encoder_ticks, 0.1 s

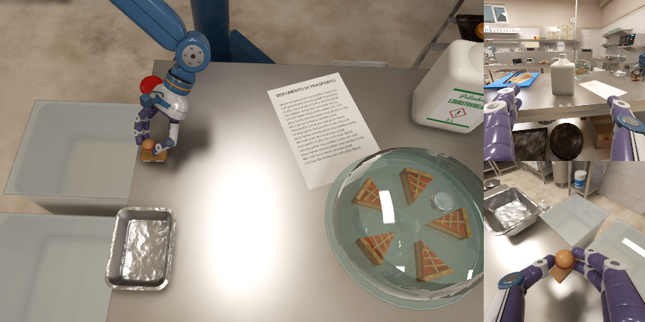R joints 148 66 109 56 74 39, 447 -616 66, 6 -71 -70, -100 -9 0, 23, tips 0 -21 146, 12 19 147, -12 19 147. L joints 144 67 99 51 -52 -55, 588 318 208, 62 -78 -5, -78 -62 -6, 126, tips 0 75 145, 12 -74 147, -12 -74 147. Torso joints 754. Camera 860 -714 776, -31 28 -91, 68 74 0
3728,2798,3289,2683,2888,2496,23,0,-21,146,12,19,147,-12,19,147,3689,2807,3179,2629,1457,1427,126,0,75,145,12,-74,147,-12,-74,147,754

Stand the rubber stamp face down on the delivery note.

3734,2800,3290,2685,2892,2492,8,0,-15,144,12,14,146,-12,13,145,3688,2807,3179,2631,1457,1425,126,0,75,145,12,-74,147,-12,-74,147,754
